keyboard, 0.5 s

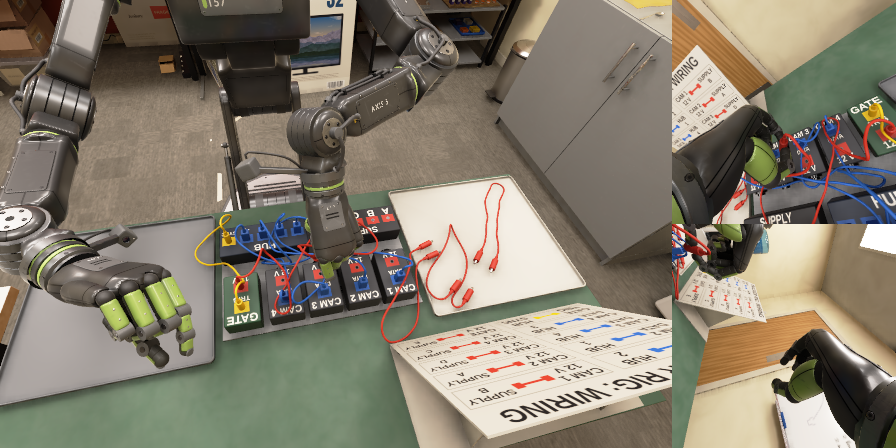R -166 379 83, 50 48 -72, 80 -57 18, 13, tips 15 27 124, 15 67 125, 6 43 74, -10 41 66, -22 39 59. L -2 488 255, -5 100 5, -33 -6 94, 2, tips 18 -34 106, 18 -57 108, 6 -45 63, -10 -43 56, -21 -42 51. Base. Camera 625, 4 82 56, 100 -5 0

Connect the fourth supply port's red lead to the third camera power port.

R> x1 L> d1 w4 k5 q17 j9 x2
